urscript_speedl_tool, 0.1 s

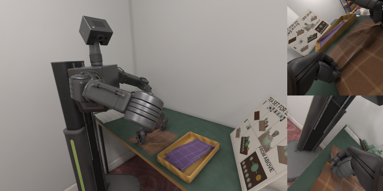R -40 470 668, -1 100 2, -66 -2 75, 0, tips 15 34 103, 20 45 103, 5 37 105, -9 36 47, -18 35 43. L 98 471 806, 1 100 -1, -65 2 76, 0, tips 14 -33 103, 19 -44 103, 5 -39 105, -8 -35 47, -18 -35 43. Base. Camera 483, -2 27 96, 100 6 0

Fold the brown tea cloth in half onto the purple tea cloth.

speedl(in_tool([0.000, 0.008, -0.033, 0.00, 0.00, 0.00]), a=5) # right
rq_move(255) # right
set_thumb([0.000, 0.000, 0.000]) # right
set_index([0.000, 0.000, 0.000]) # right
set_middle([0.000, 0.000, 0.000]) # right
set_ring([0.000, 0.000, 0.000]) # right
set_little([0.000, 0.000, 0.000]) # right
speedl(in_tool([-0.001, -0.001, -0.030, -0.06, 0.00, 0.01]), a=5) # left
rq_move(255) # left
set_thumb([0.000, 0.000, 0.000]) # left
set_index([-0.001, 0.013, -0.006]) # left
set_middle([0.000, 0.000, 0.000]) # left
set_ring([0.000, 0.000, 0.000]) # left
set_little([0.000, 0.000, 0.000]) # left
set_base([0.000, 0.000, 0.00])
